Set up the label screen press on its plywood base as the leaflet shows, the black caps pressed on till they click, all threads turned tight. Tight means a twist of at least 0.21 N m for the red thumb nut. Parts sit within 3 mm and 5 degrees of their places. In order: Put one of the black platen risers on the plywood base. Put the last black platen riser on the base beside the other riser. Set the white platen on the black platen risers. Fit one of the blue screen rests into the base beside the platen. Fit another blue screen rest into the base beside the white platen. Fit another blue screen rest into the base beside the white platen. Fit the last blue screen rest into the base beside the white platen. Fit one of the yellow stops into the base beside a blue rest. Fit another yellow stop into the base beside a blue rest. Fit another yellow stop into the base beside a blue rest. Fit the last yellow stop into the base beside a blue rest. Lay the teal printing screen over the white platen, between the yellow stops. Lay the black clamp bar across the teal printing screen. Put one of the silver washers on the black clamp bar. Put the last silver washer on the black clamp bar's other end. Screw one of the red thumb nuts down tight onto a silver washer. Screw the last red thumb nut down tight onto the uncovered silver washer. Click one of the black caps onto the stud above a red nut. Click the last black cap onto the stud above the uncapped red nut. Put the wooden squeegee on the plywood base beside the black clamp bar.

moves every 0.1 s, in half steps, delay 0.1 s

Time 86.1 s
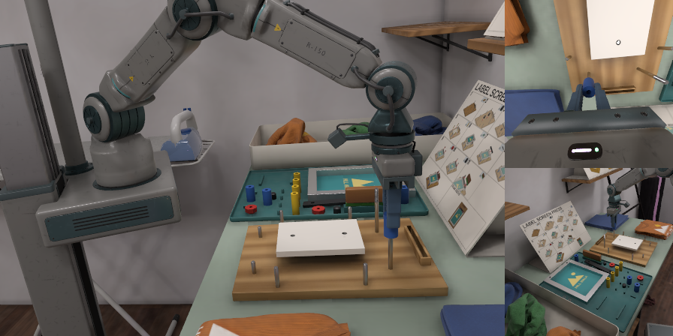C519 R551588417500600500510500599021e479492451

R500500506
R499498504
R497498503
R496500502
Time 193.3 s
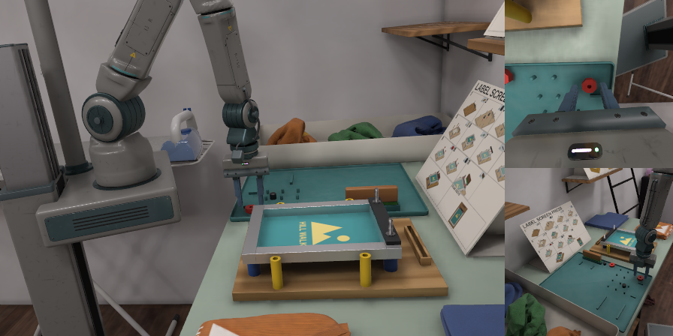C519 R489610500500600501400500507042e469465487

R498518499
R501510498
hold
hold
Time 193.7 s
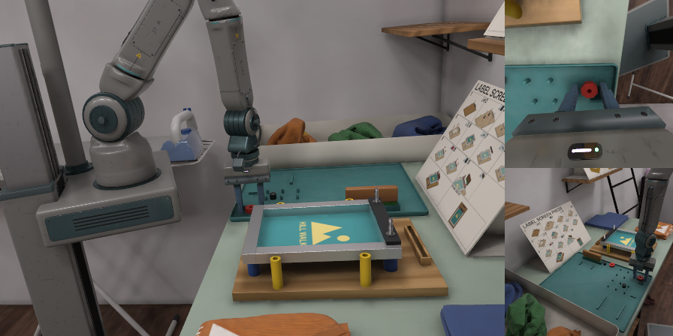C519 R488614500500600501400500507042e474468493

hold
R500500500500500500460
R500500500500500500460
R500500500500500500471
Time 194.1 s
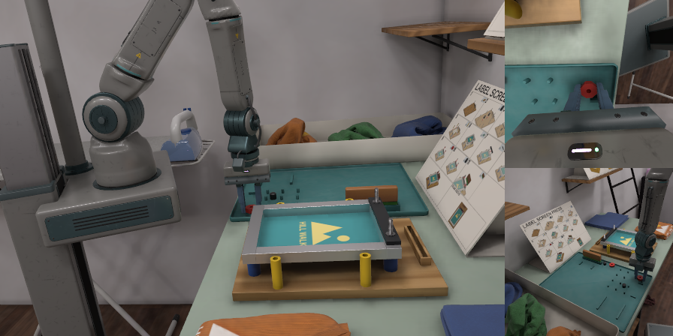C519 R488614500500600501400500507028e474468493

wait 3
R501470498
R505442491500496500500
R515430474500488500500
R530430460500480500500
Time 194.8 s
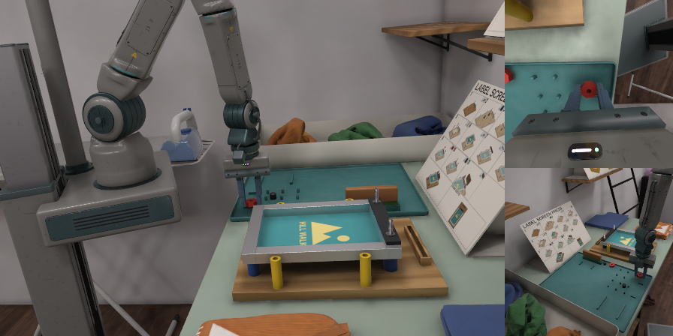C519 R489608500500600500400500506028e468464485

R545438443500472500500
R556456421502464501500
R570472405502456501500
R576478399500452500500
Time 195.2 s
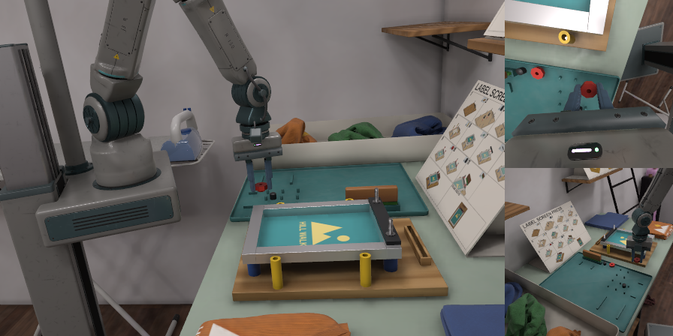C519 R498594487500600501401500485028e455462468

R576478399498452499500
R574478400498452499500
R574480400498452499500
R574480400498452499500
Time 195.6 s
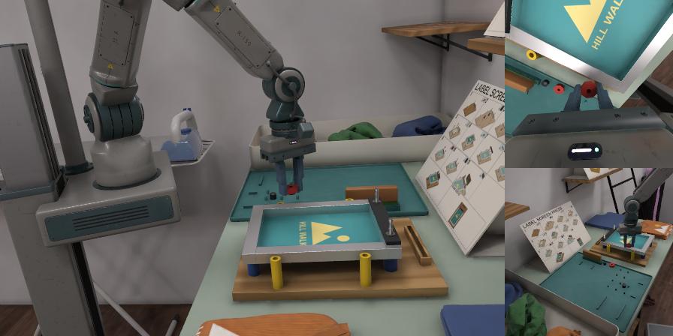C519 R515590465500600501413500451028e453469451

R574478400500452500500
R574478400500452500500
R574478400498452499500
R573478402498452499500
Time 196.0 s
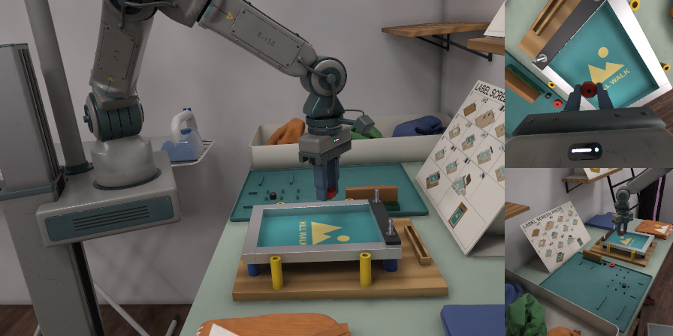C519 R531585443500600501436500423028e456481438

R569480409498456499500
R560484422498462499500
R546490439498470499500e529550485
R533500457498478499500e523542489
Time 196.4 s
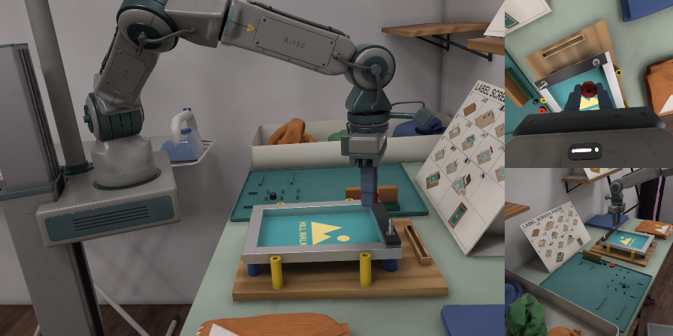C519 R546581423500600500464500407028e463494432

R521508473498486499500
R511512488
R504512495500498500500
hold
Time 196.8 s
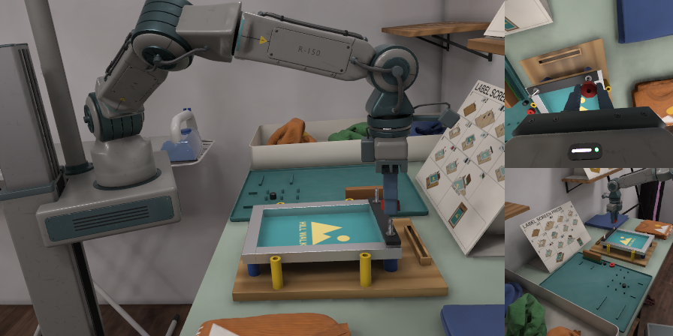C519 R551582417501600500475500403028e466501430

R502502501
hold
R499500502
hold
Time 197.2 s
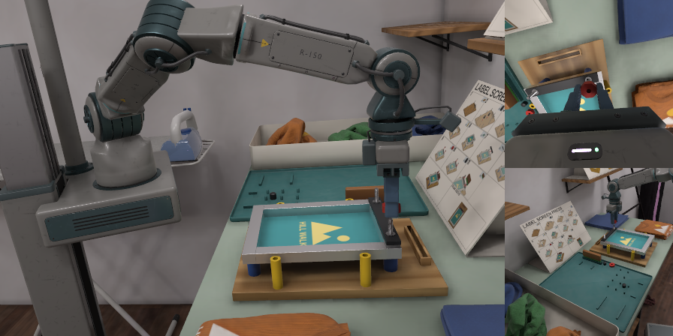C519 R551583417500600500475500403028e467502430

hold
R499506502
R499514504
R499518502
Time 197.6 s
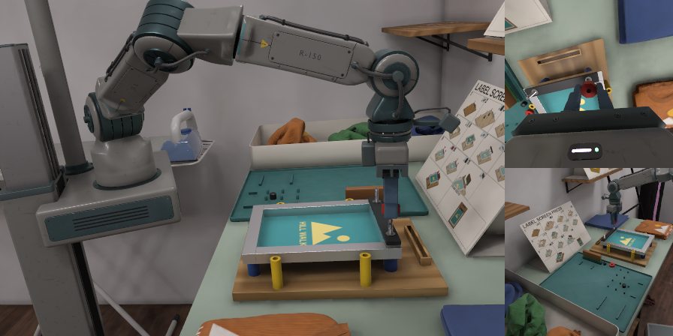C519 R551584417500600500475500403028e467502430

R500518500
R500522500
R500526500
R500524500
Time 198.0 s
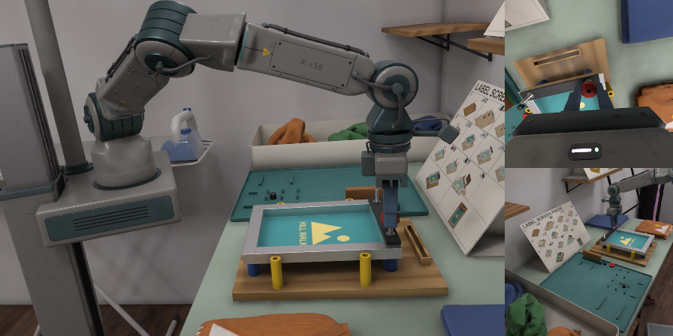C519 R551589417500600500475500403028e467504429

R500516500
R500508500
hold
hold
R500502500500546500500
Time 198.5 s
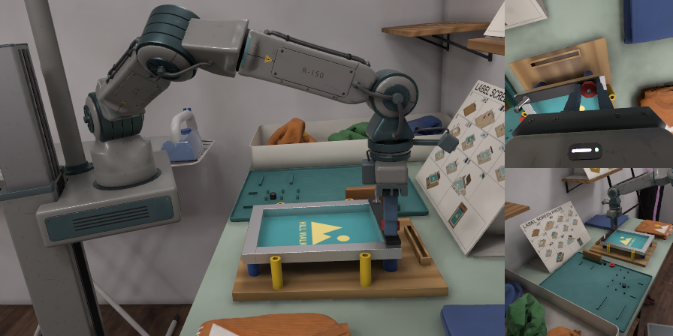C519 R551591417501600500475500403028e468505429

R500502500500590500500
R500502500500606500500
R499502502500606500500e508486515
R499502502500606500500
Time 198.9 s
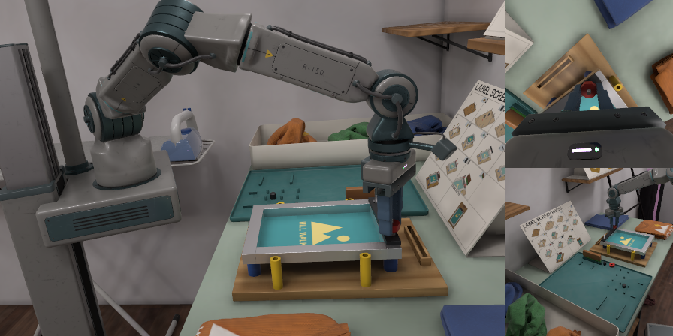C519 R551591417501600500430501429028e469502432

R499502502500606500500
R499502502500606500500
R499502502500606500500
R499502502500606500500
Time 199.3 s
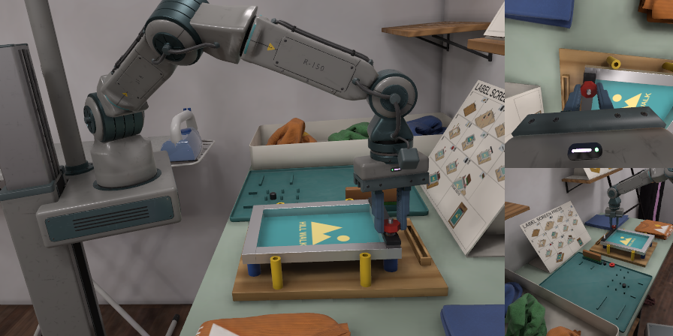C519 R551591417501600500400501501028e471499436

R499502502500608500500e511488518
R499504502500608500500
R499504502500606500500
R499504502500606500500
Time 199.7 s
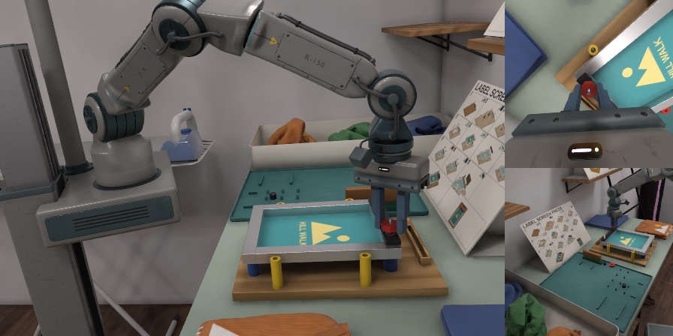C519 R551591417501600500432500573028e474496441

R497504503500606500500
R497504503500606500500
R497504503502606501500
R497504503502606501500
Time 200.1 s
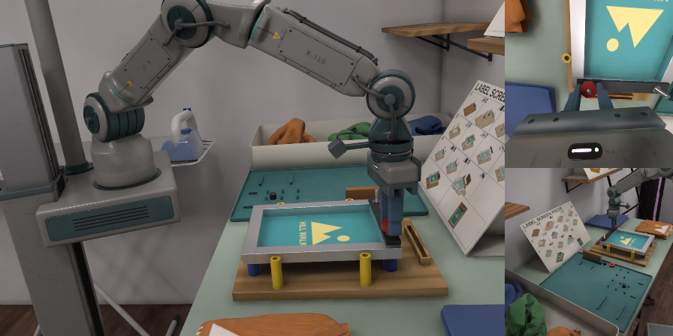C519 R551591417501600500506500600028e477493446

R497504503500606500500e511494521
R497504503502606501500
R497504503502606501500
R497504503500608500500
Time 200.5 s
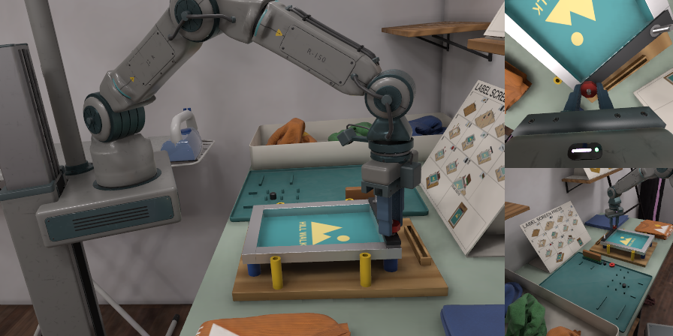C519 R551591416501600500576500565028e480492451

R497504503502608501500
R499504504502606501500
R499504504502606501500
R499504504502606501500
